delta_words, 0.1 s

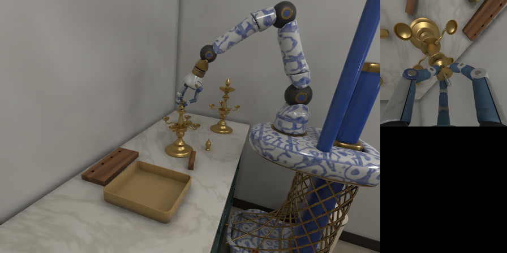R -16 288 985, -40 91 8, -90 -41 18, 24, tips 0 -15 145, 20 12 146, -18 10 146. Base. Camera 555, 3 39 92, 100 -7 0

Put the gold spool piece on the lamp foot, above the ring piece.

R left 1 down 8 near 1 close 15t499510495i479493490m521492489 B500500500
